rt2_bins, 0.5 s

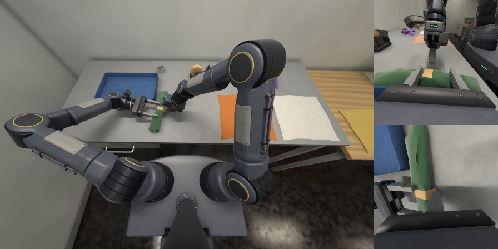R 433 116 878, 5 53 -85, -8 -84 -53, 0. L 425 168 904, -9 -97 -24, -100 9 0, 70. Base. Head 0 63. Camera 36 2 1488, 45 0 -89, 0 -100 0

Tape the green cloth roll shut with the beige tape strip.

0 129 134 128 128 128 128 255 128 128 128 128 128 128 92 128 128 128 128 128
